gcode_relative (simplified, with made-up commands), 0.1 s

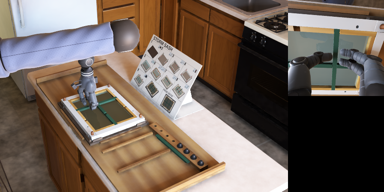R 636 -46 48, 0 3 -100, 4 100 3, 18, tips 0 -21 159, 15 20 160, -15 19 160. Base. Camera -60 -1521 1150, 48 69 -54, 82 -57 1

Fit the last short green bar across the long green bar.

G91 G1 X2.1 Y-4.9 Z12.7 A0.0 B0.0 C1.0 S17.9
